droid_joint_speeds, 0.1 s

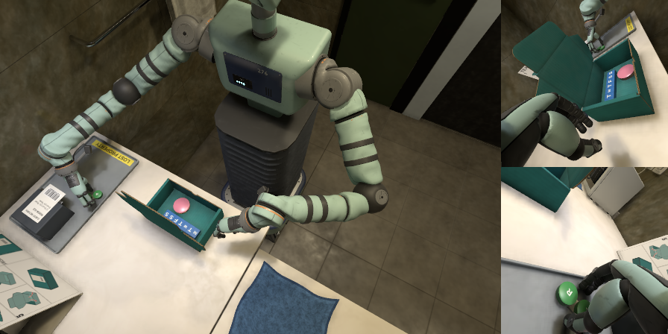R joints 44 42 -9 52 100 -87 -36, 589 -374 842, -1 1 -100, 63 78 0, 40, tips 13 13 105, 18 65 105, 4 65 105. L joints 40 50 -32 113 84 -75 21, 480 132 932, 6 -8 -99, -61 79 -10, 20, tips 13 -23 105, 18 -55 106, 3 -56 105. Torso joints 264. Base. Camera 656 328 1757, -42 -26 -87, -50 87 -2

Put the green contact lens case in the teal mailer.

[0.01, -0.01, 0.00, -0.02, 0.00, 0.00, -0.01, 0.51, 0.000, 0.000, 0.000, 0.000, 0.000, 0.000, 0.000, 0.000, 0.000, 0.00, 0.00, 0.00, -0.01, 0.00, 0.00, -0.01, 0.75, 0.000, 0.000, 0.000, 0.000, 0.000, 0.000, 0.000, 0.000, 0.000, 0.000, 0.000, 0.000, 0.00]
